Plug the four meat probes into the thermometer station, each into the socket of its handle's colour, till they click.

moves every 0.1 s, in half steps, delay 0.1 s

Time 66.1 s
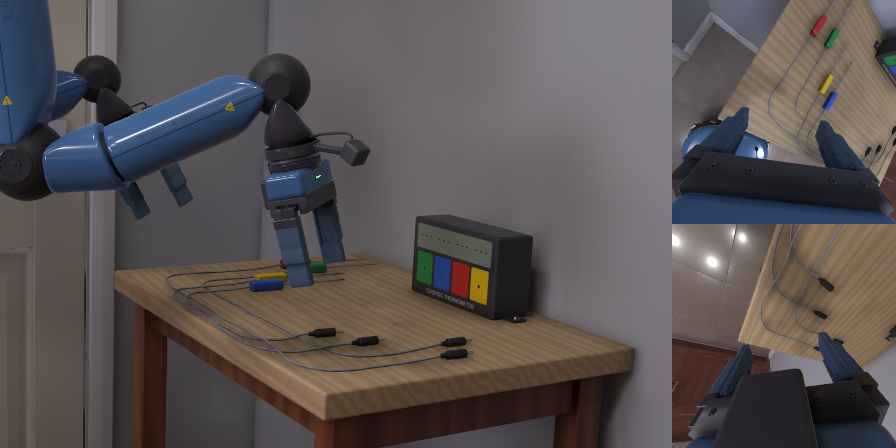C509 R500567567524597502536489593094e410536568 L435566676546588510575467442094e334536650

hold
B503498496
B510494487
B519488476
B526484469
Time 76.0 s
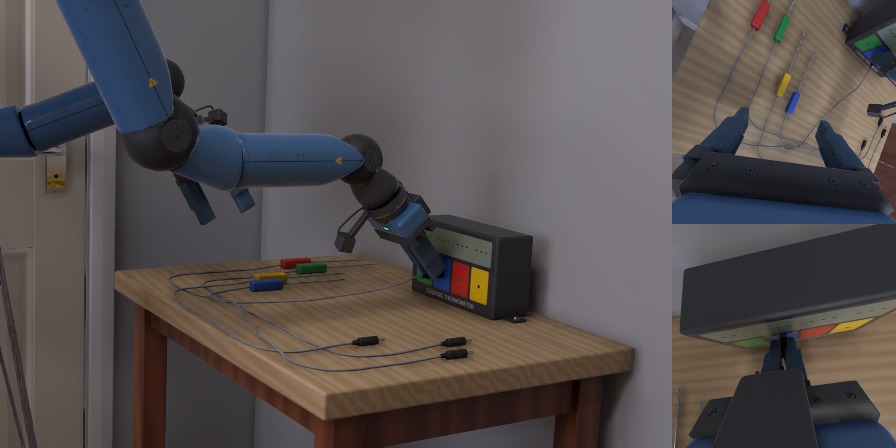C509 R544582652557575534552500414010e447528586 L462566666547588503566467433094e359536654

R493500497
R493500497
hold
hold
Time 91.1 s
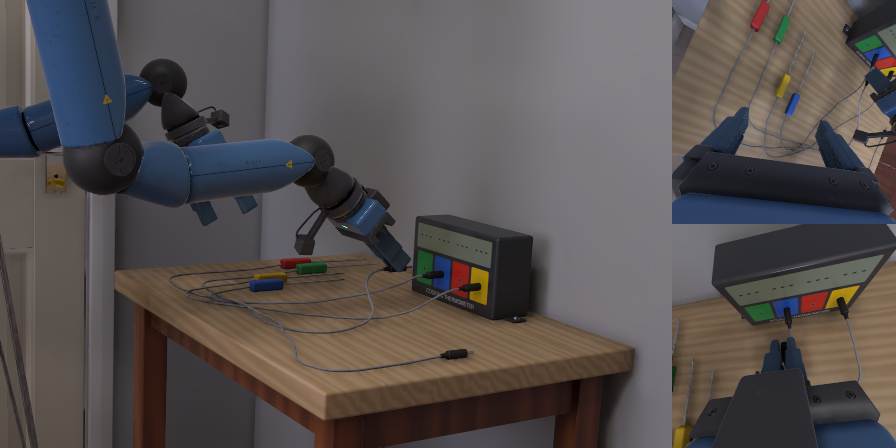C509 R530579649562569537552500414010e431534575 L463566666547588503567467433094e359536654

R509514545
R510510523
R507504507
R504500501
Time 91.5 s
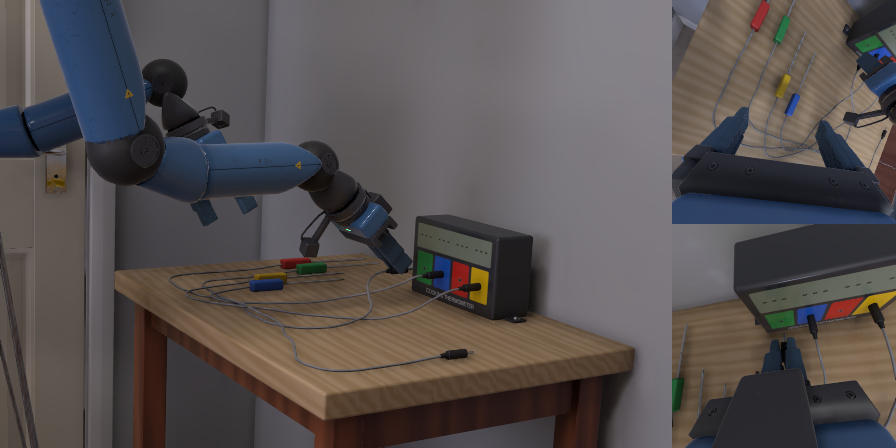C509 R532582658562569537552500415010e437532582 L463566666547588503567467433094e359536654

hold
hold
R507500505
R516500510
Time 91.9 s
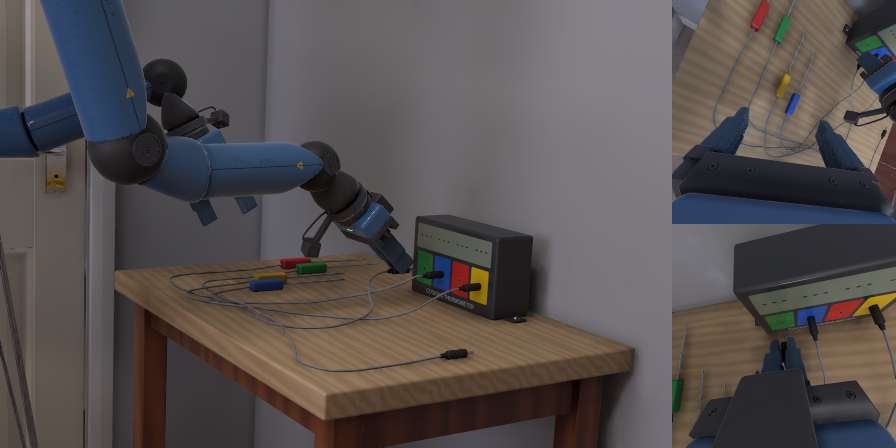C509 R532582658562569538552500415010e437532583 L463566666547588503567467433094e359536654

R518500509
R515498508
R516500510
R518498511502500498500
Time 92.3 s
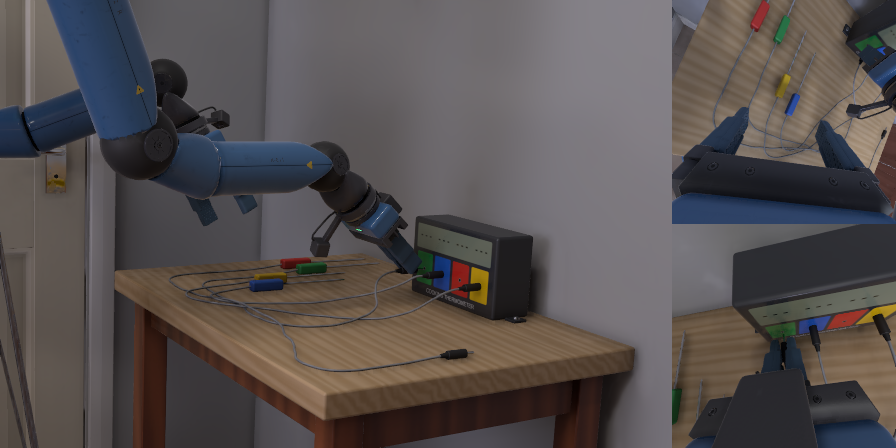C509 R536582660562569537552500415010e440530585 L463566666547588503567467433094e359536654

R523498515
R529498516
R522496513
R520498511
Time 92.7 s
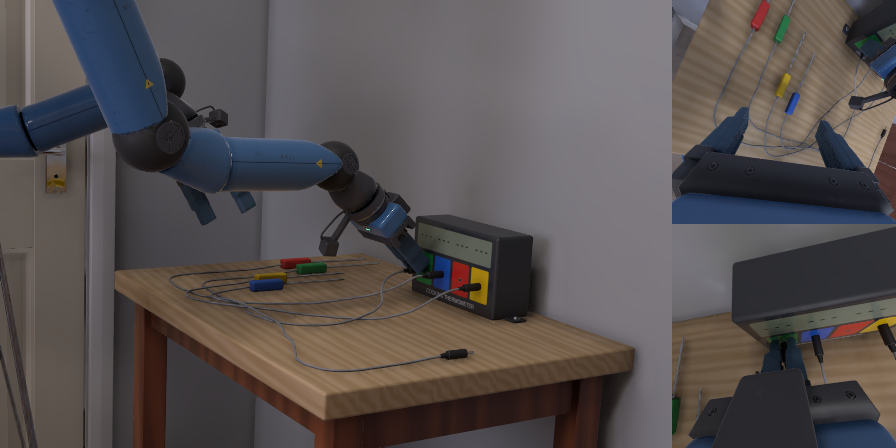C509 R539582662561570537552500415011e444528588 L462566666547588503566467433094e359536654

hold
hold
R507498503
R495498497
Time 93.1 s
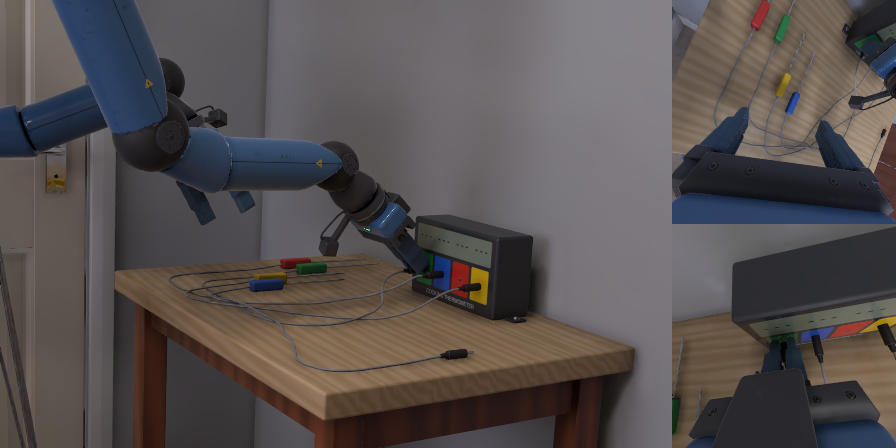C509 R539582662562569537552500415010e445528588 L462566666547588503566467433094e359536654

R493498495
R493498497
hold
hold
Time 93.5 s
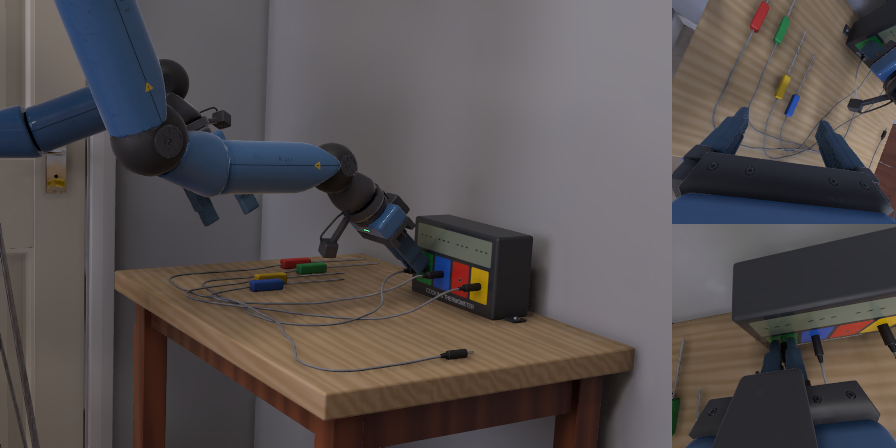C509 R539582662563568538552500415010e443529587 L463566666547588503567467433094e359536655

R495498497498500500523
hold
hold
hold
hold
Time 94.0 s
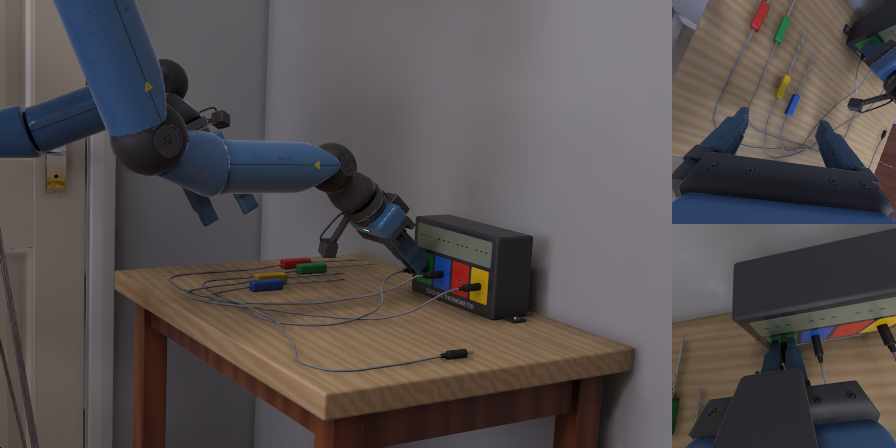C509 R539582662563568538552499415010e443529587 L463567666547588503567467433094e359536654

hold
hold
hold
hold
